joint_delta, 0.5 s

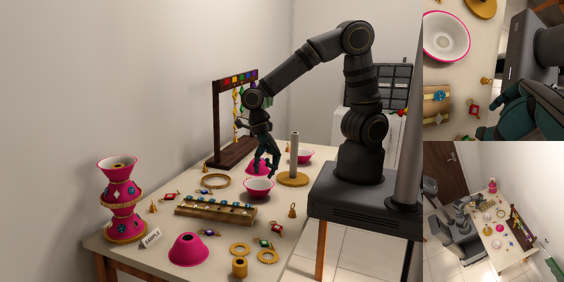R joints -45 7 -17 120 19 70 148, 302 199 153, 8 56 -82, -70 -56 -45, 19, tips 13 17 104, 13 61 106, 5 37 62. Torso joints 525. Base. Camera 17 1027 537, 46 -83 -31, -88 -47 -3

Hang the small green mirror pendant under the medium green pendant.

R434855569228645641640500t500500500i500500500m500500500 B500500500
